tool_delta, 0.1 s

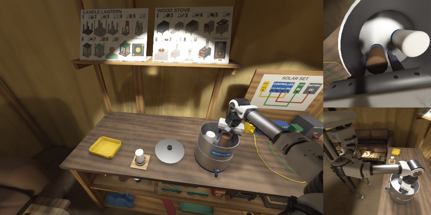R 355 500 451, -1 100 -1, -88 0 47, 58. Base. Camera 677, 0 54 84, 100 0 0

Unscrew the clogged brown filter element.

R500500500500500555500 B500500500
